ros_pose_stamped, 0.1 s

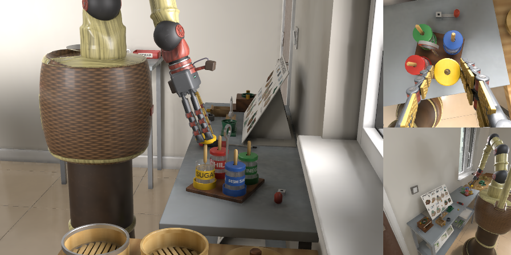R 413 -435 176, 37 -7 -93, -18 -98 1, 53. Camera 472 -1832 603, -7 96 -29, 100 7 1
pose: {position: {x: 0.4130, y: -0.4353, z: 0.1762}, orientation: {x: 0.978, y: -0.086, z: 0.191, w: 0.020}}
gripper: {position: 0.0535}

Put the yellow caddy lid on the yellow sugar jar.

pose: {position: {x: 0.4129, y: -0.4339, z: 0.1698}, orientation: {x: 0.978, y: -0.086, z: 0.191, w: 0.019}}
gripper: {position: 0.0441}
